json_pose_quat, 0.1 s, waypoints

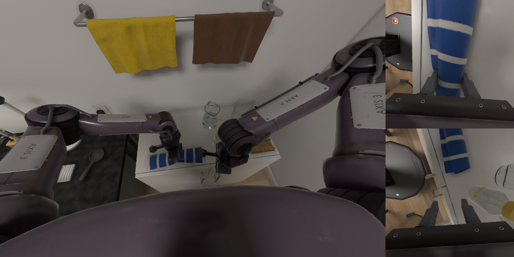R 302 -140 484, 26 0 -97, 95 -18 25, 48. L 387 57 369, 0 0 -100, 100 8 0, 47. Base. Camera 125 -9 1041, 54 -6 -84, -11 -99 0
{"right": {"position": [0.302, -0.140, 0.484], "rotation": [0.082, 0.761, 0.635, 0.101], "gripper": 0.048}, "left": {"position": [0.387, 0.057, 0.369], "rotation": [0.001, -0.679, -0.734, -0.002], "gripper": 0.047}, "base": [0.000, 0.000, 0.000]}

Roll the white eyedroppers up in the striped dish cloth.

{"right": {"rotation": [0.085, 0.759, 0.637, 0.101]}, "left": {"rotation": [0.003, -0.682, -0.731, -0.002], "gripper": 0.046}}
